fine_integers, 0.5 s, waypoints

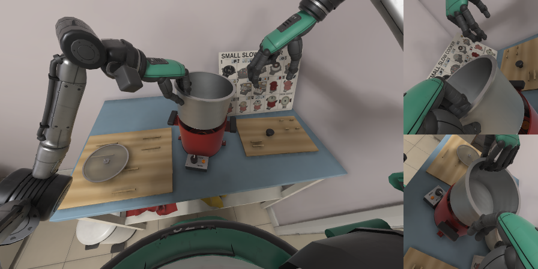R 424 -265 317, -4 -20 -98, 17 96 -21, 75, tips 15 2 124, 24 92 125, 6 92 125, -10 40 66, -21 39 59. L 417 -11 276, 12 -21 -97, -48 84 -25, 0, tips 16 -41 123, 21 -53 126, 4 -53 124, -12 -57 120, -28 -67 109. Base. Head -9 48. Camera 103 -13 514, 61 -10 -79, -16 -99 1
42368,-26507,31651,-2784,-30911,3221,7480,1513,188,12406,2392,9163,12528,616,9172,12486,-994,3998,6600,-2113,3855,5932,41653,-1097,27618,-7760,29547,-3685,0,1585,-4109,12273,2111,-5270,12561,368,-5273,12422,-1235,-5713,12035,-2773,-6670,10924,0,0,0,-1578,8457

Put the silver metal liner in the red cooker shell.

42329,-26498,31647,-2784,-30915,3226,7449,1525,121,12406,2393,9147,12529,618,9155,12484,-999,3986,6570,-2069,3880,5844,41883,-1435,26845,-7599,29473,-4031,0,2095,-8119,9758,1827,-2422,10864,436,-4256,11820,-1153,-5481,11976,-2829,-6573,10913,11,-13,-5,-1574,8457
